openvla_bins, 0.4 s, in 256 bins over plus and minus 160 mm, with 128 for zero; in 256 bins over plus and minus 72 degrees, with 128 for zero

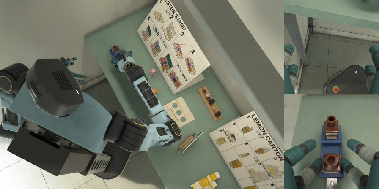R -111 -191 1393, -36 -45 82, 88 -47 12, 46, tips 19 -31 131, 19 32 131, -19 20 134, -19 -21 134. L -347 -133 1443, 72 -9 69, 49 77 -41, 112, tips 19 66 131, 19 -66 131, -19 -66 131, -19 66 131. Base. Camera 2177, 0 -24 -97

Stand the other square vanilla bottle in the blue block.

128 128 130 128 128 128 105 128 128 128 128 128 128 128 128 128 128 128 128 128 128 128 128 128 128 255 128 128 128 128 128 128 128 128 128 128 128 128 128 128 128
